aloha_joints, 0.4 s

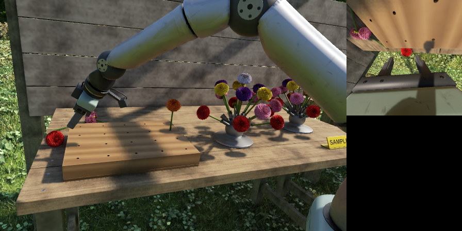R joints -12 46 -4 73 5 22 144, 802 121 105, 62 9 -78, -55 76 -35, 60. Torso joints 422. Base. Camera 205 537 349, 49 -82 -30, -84 -53 8
[-0.208, 0.803, -0.078, 1.277, 0.096, 0.391, 2.509, 0.55, 0.422, 0.000, 0.000, 0.000]

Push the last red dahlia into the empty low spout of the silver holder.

[-0.224, 0.905, -0.093, 1.148, 0.148, 0.418, 2.590, 0.55, 0.422, 0.000, 0.000, 0.000]
